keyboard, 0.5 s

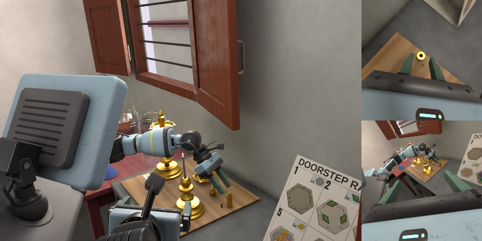R -81 357 525, 8 28 96, 99 11 -12, 110. L 99 628 1000, 50 79 -34, -56 -1 -83, 40. Base. Camera 718, -3 34 94, 100 9 0

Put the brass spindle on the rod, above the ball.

L> d3 f10 s2
